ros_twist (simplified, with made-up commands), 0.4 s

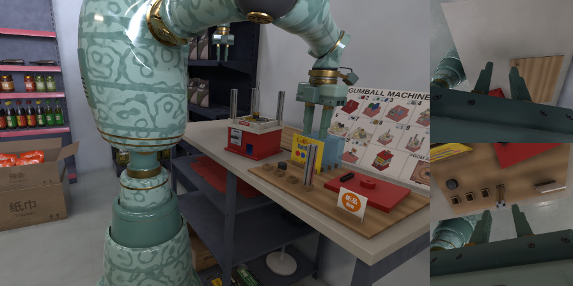R 342 -455 993, 0 0 -100, 5 -100 0, 36. L 507 339 1187, 0 0 -100, 95 -30 0, 30. Base. Camera -174 -877 1143, 45 84 -29, 88 -47 3

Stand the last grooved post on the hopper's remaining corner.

right_twist: {linear: {x: 0.002, y: 0.002, z: -0.091}, angular: {x: 0.00, y: 0.00, z: 0.00}}
right_gripper: {position: 0.036}
left_twist: {linear: {x: 0.000, y: 0.000, z: 0.000}, angular: {x: 0.00, y: 0.00, z: 0.00}}
left_gripper: {position: 0.030}
cmd_vel: {linear: {x: 0.000, y: 0.000}, angular: {z: 0.000}}
